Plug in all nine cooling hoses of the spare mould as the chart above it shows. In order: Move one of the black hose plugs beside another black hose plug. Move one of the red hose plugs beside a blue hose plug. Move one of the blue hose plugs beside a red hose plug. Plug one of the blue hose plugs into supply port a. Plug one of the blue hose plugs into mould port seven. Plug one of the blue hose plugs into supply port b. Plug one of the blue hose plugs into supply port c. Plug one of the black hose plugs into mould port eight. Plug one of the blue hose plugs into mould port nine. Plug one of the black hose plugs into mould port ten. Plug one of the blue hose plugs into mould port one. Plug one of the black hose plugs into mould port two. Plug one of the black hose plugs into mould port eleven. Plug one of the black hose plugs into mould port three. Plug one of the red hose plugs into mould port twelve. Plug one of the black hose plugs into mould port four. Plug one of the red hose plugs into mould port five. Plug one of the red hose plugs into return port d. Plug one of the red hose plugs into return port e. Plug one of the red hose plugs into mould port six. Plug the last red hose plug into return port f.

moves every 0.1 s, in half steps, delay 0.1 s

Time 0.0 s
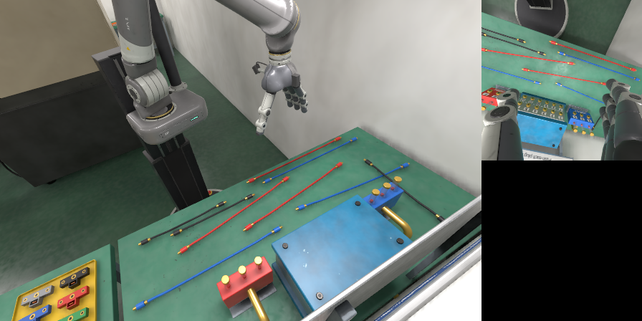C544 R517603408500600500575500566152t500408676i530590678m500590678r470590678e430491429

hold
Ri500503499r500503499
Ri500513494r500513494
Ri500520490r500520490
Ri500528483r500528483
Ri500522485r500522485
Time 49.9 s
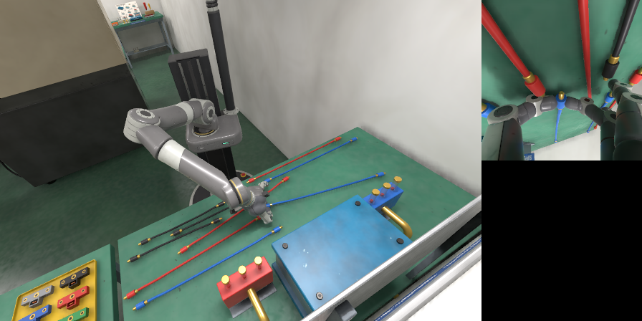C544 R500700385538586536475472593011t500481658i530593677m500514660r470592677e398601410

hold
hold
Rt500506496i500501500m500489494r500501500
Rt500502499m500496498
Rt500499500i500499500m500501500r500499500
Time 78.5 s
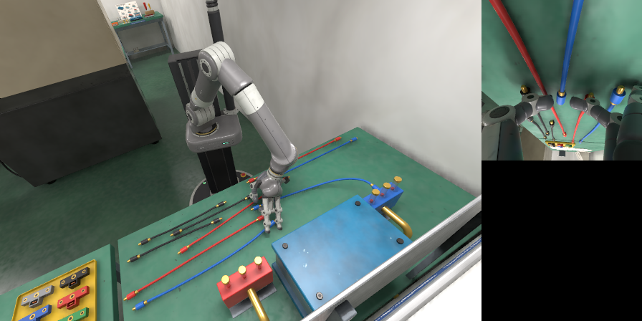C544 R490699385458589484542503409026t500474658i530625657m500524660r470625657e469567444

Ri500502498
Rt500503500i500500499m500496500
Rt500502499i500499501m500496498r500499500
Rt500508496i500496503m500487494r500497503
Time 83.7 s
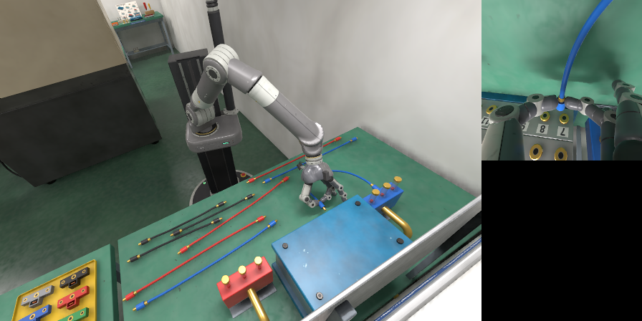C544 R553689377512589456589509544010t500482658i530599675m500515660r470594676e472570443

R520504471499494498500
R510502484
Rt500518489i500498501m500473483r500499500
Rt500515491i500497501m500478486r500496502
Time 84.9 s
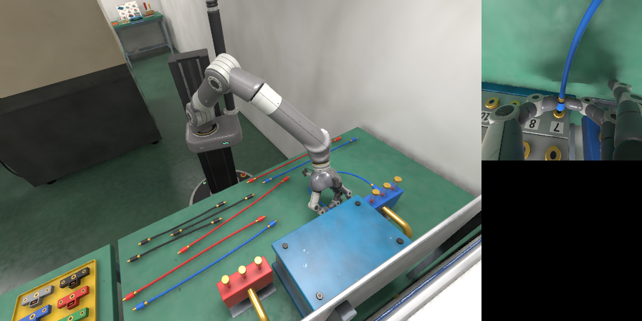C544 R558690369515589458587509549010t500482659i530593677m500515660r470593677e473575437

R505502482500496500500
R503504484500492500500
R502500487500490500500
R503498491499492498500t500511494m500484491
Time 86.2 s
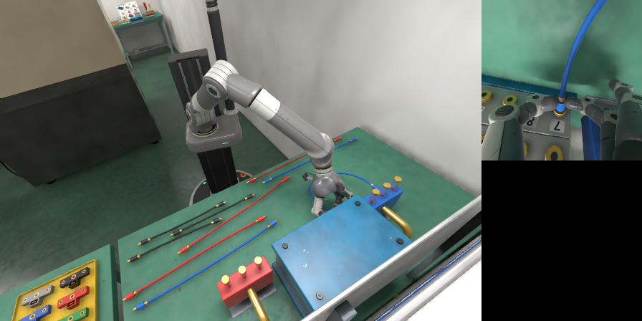C544 R559690365517591462582508556010t500482658i530594676m500515660r470594676e472579432

R514500479498498501500
R514500477
hold
hold
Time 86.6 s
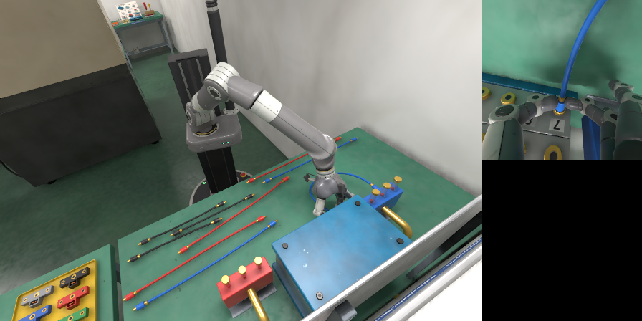C544 R560690364516591462582509556010t500482659i530594676m500515659r470594676e473581431

hold
R509500482
R510500480
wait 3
R503500491
R499500498t500515491m500477487
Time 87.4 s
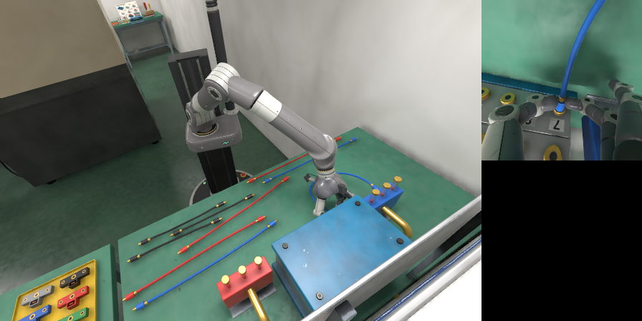C544 R560690364516591462582509556010t500482659i530594676m500515659r470594676e473581431

R498502501t500505497m500491496
Rt500499500m500500501
Rt500498500m500502500
Rt500496500m500503500
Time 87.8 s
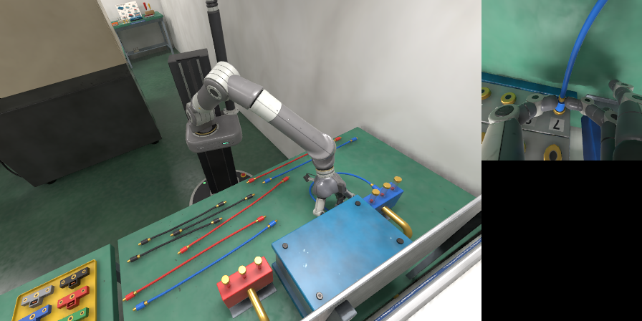C544 R560690364517591462582509557011t500481659i530594676m500515660r470594676e472580431

Rt500496500m500503500
Ri500502499m500503500r500502499
hold
R499494503t500497500i500507497m500504500r500507497
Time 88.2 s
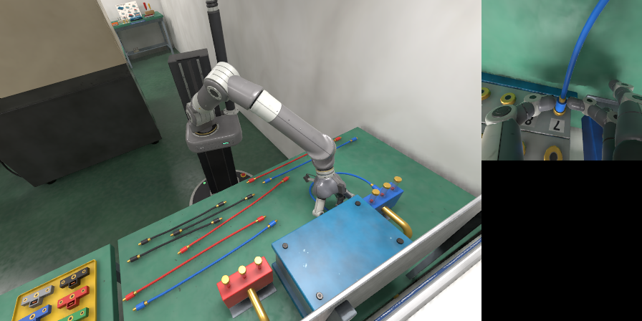C544 R560690364517591462582509557019t500477659i530594676m500519660r470594676e472580431

R495476510t500497500i500517491m500504500r500515492e486486502
R495456523500498500500i500520488r500517490
R499448542500492500500i500519488r500516490
R512454563502484499500t500499499i500513491r500514490
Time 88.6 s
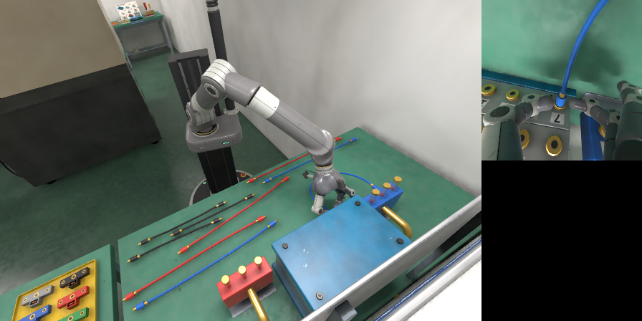C544 R559685366517591462581509558025t500475658i530609668m500523660r470607670e469577433

R525466580502478499500i500508493r500511492
R533476592500472500500i500504496r500508494
R541480604499466498500
R547480609501464497500
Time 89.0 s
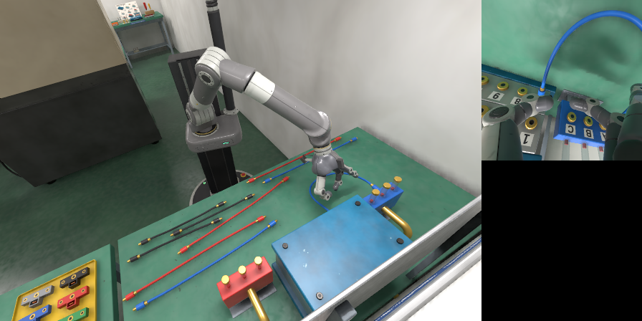C544 R564677383524591465571508570026t500474658i530622659m500524660r470623658e466569439

R551484608502462499500r500501499
R557488606502460499500r500502498
R560492605501460497500
R562494602503460497500
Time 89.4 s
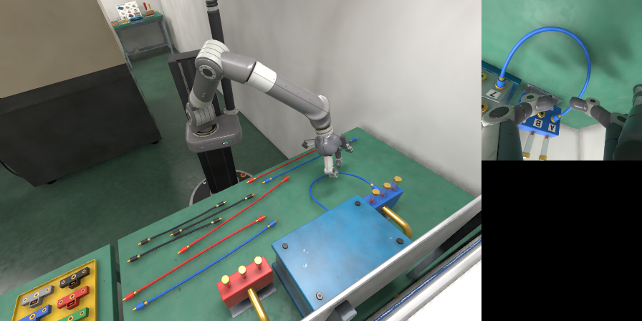C544 R576673408534590474547508588026t500474657i530624657m500524660r470623659e466566444

R566498601503458497500
R569502598501456497500r500503497
R567510598501458497500
R566516597503458497500
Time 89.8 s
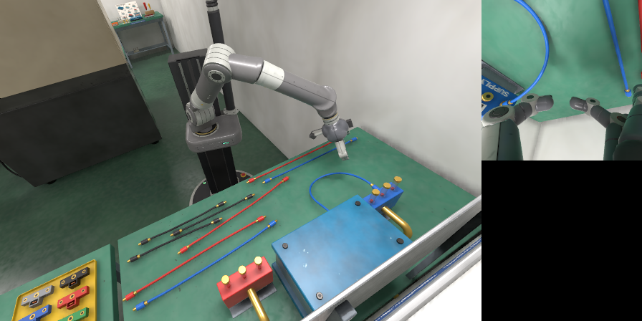C544 R591673431541590487516507598026t500474657i530624657m500524660r470623659e472570443

R564524597504458499500
R562530596503460497500
R561536598501462497500
R555540596501462497500
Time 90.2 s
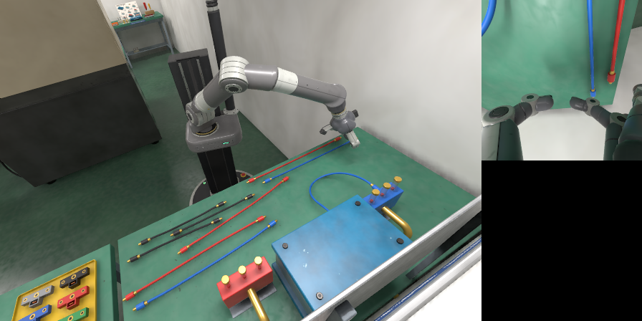C544 R606678453544590503484505599026t500474657i530624657m500524660r470622659e484581440

R551542589503466497500
R545540576503470497500
R532530555501478497500
R520520536502486499500
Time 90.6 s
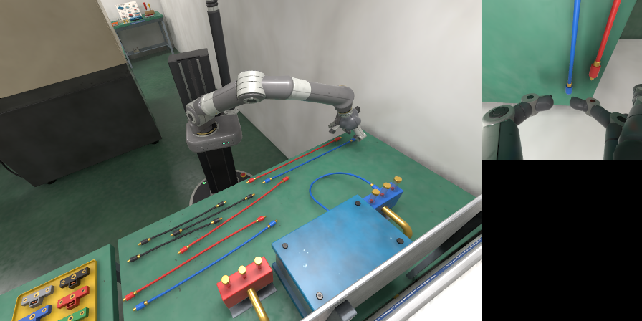C544 R617687473542590515459504591026t500474657i530624657m500524660r470622659e497594442

R510508520
R504504507499498498500
R501502504499498498500
hold
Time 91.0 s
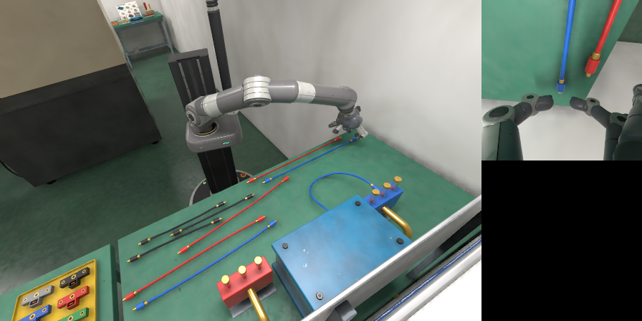C544 R620690479541589519453503588026t500474657i530624657m500524660r470622659e501598443

hold
hold
R501520502e505516494
R503540501
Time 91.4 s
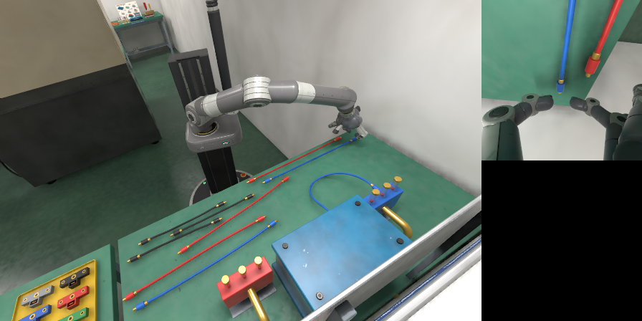C544 R620690479541589519452504588026t500474657i530624657m500524660r470622659e501598443

R504544499
R504538499
R502534499
R501528497
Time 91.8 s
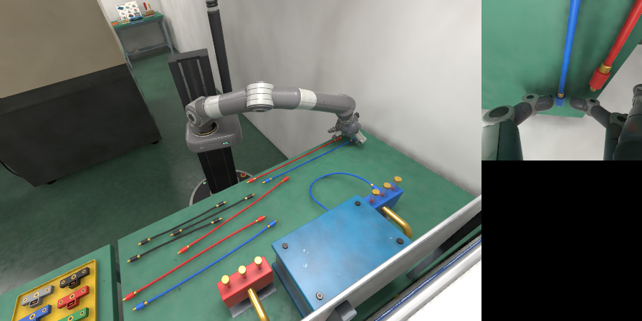C544 R621700479541589519452504588026t500474657i530624657m500524660r470622659e503604442

R499516498
Rt500500501
Rt500504501m500497502r500502498
hold
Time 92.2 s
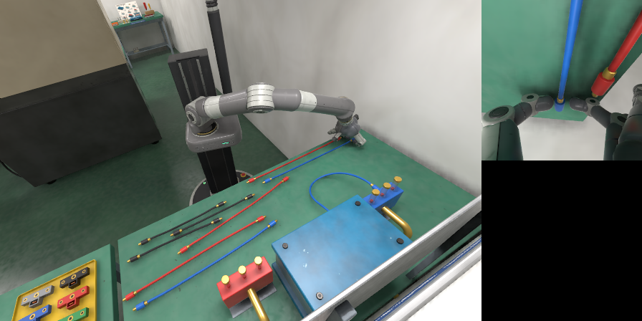C544 R621702479541589519452504588026t500474657i530624657m500523658r470622659e504605442

Rt500504501
R499510498t500503500m500496501
Rt500503500
Rm500496501
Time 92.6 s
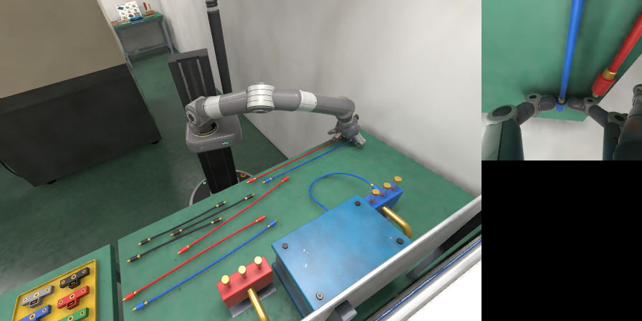C544 R621702479541589519452504588018t500478657i530624657m500519659r470621660e504605442

Rt500499501m500500501
Rt500504498i500497503m500492496r500502498
Rt500511494i500494505m500482490r500498501
Rt500516491i500493506m500474484r500494504
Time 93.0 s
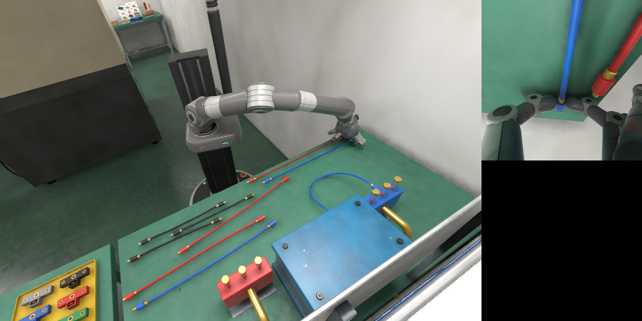C544 R622702479541589519452504588013t500480656i530623658m500516658r470620661e504605442

Ri500492506m500477486r500493505
Rt500516492i500492506m500476486r500495503
Rt500517492i500492506r500498501
Ri500492505m500475486r500501499
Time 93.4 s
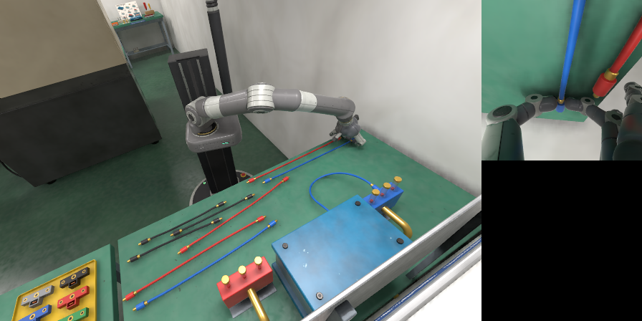C544 R622702479541589519452504588011t500481656i530614666m500515657r470607671e504605442

Ri500492505m500475485r500503498
R497494499i500492505
R496470495503502501500i500492505r500504497
R493444483504508501500t500515492i500492504m500476486
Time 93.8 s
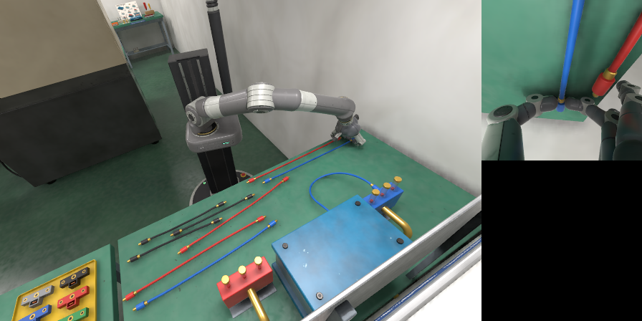C544 R621701479541589519452503588011t500481657i530604672m500515658r470604673e504605442

R487432464508518504500t500511493i500493503m500481489r500502499
R480430443513528507500t500508496i500493503m500486493r500502499
R474432424516536505500i500494502r500503498
R469436415520542504500t500510494i500496501m500483490r500503498
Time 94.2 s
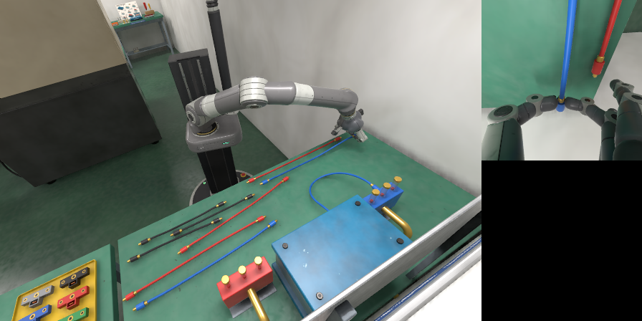C544 R618686469542589518468496595011t500481657i530595676m500515659r470604673e497597440

R468442412522544503500t500512493i500499500m500481489r500503498
R467454414522544503500t500514492i500502500m500478487
R465466415521544502500t500515490m500476484r500504497
R463478415521546500500t500516490i500501500m500475483
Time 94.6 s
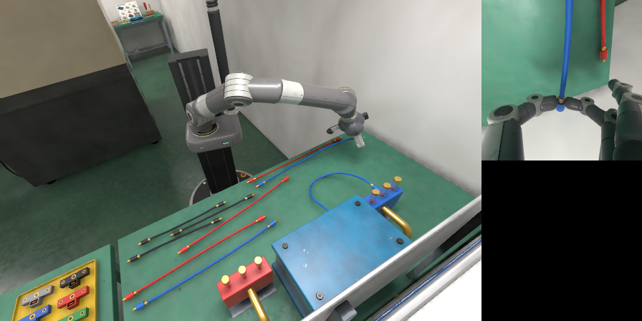C544 R611675450546587518502479598011t500481657i530594677m500515659r470604673e485589433

R463488415522546497500t500518490m500473483
R461496418521544493500
R459498418518546492500e442486474
R460498420518546492500e445486480
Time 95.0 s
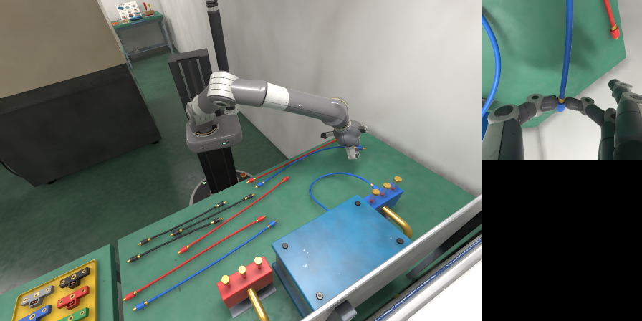C544 R604672433554583515531465588010t500481657i530594677m500515659r470602674e472585427

R461500418520544490500e450482487
R463500417517544486500e454480494
R463500415514546485500
R463500417514544485500
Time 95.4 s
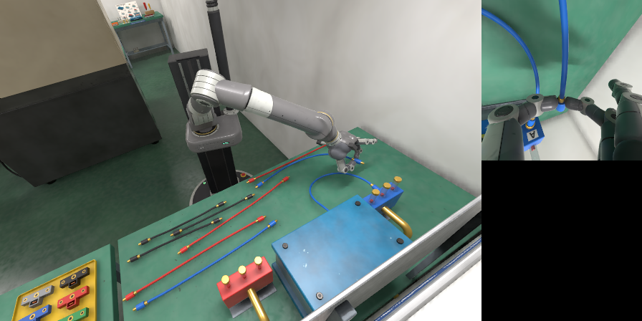C544 R595672414564577505555449566010t500482657i530594677m500515659r470602674e461581424

R469504422512540486500
R480518429508532487500
R494532441504520492500
R503540455501512497500
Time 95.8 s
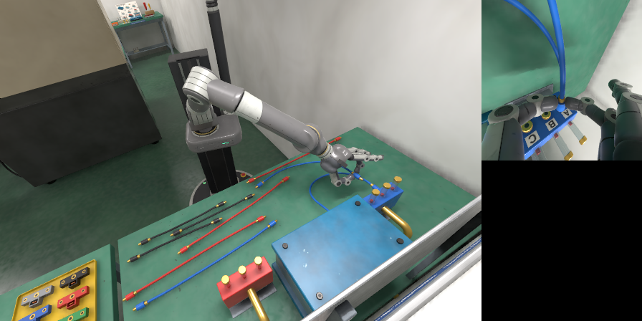C544 R589673396572569491566437542010t500482657i530594677m500515659r470602674e456578424

R507536470
R508524485499500498500
R504512492t500516490m500474483
R501504497t500513493i500497501m500479488r500504497
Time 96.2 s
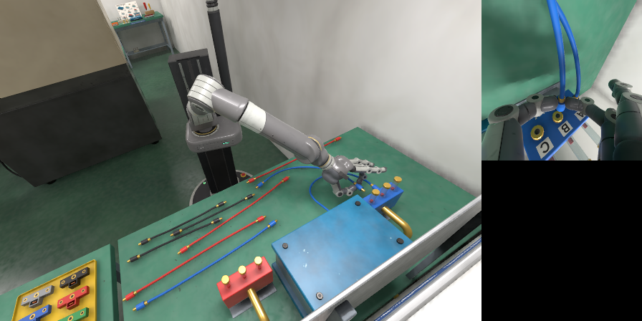C544 R590681389572568489566435538010t500482657i530594677m500515659r470602674e458584421

Rt500510495i500495502m500484492r500503498
Rt500508496i500497501m500486494r500504497
Ri500501500m500486493r500506496
Rr500507496
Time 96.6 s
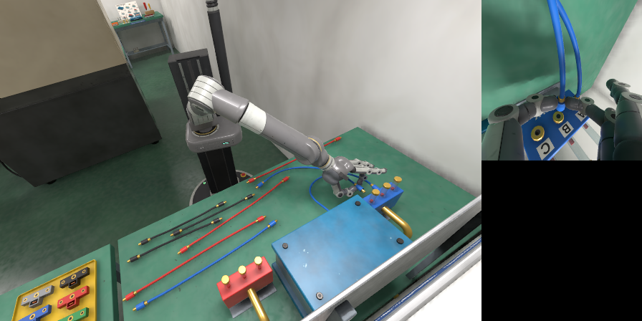C544 R591682388573568488566436538011t500481658i530590678m500515660r470600675e459584420

hold
Ri500501499e497502497
Re493506492
Re490510488
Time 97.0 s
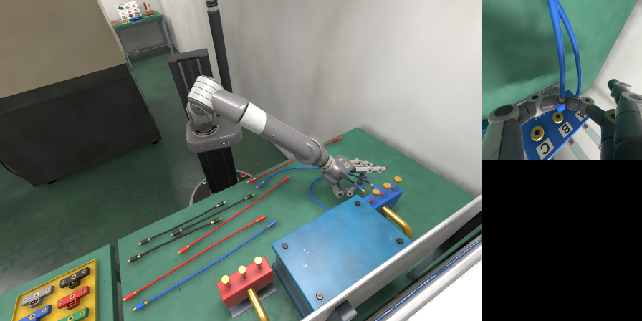C544 R591682389573568488566436538011t500481658i530593677m500515660r470606672e458584420

Re489512487
Re489512487
Re487514485
Re486518483
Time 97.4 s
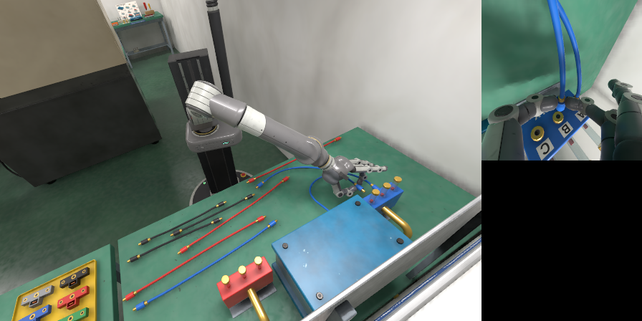C544 R591682389572568488566436538011t500481658i530593677m500515660r470607671e456587417

Re484520482
Re483522480
Re483526478
Re480530477
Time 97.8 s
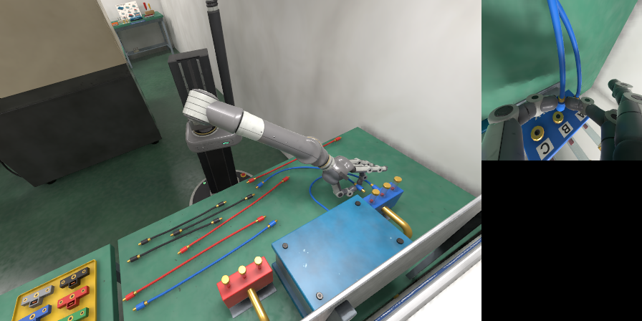C544 R591682389572568488566436538011t500481658i530593677m500515660r470607671e453591413

Re480536475
Re479540473
Re479544473
Re479550473
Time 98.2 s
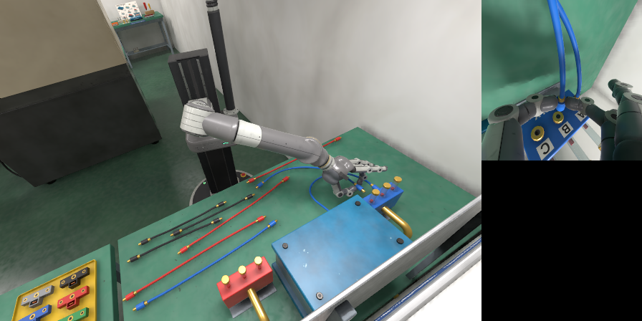C544 R591682389572568488567436538011t500481658i530593677m500515660r470607671e449599408

Re480552475
Re482556476
R500498500e485560478
Re485562480
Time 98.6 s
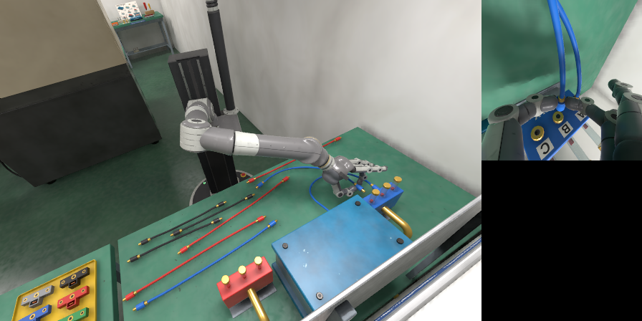C544 R591682389572568488567436538011t500481658i530593677m500515660r470607671e445610402

Re486564481
Re492548488
hold
hold
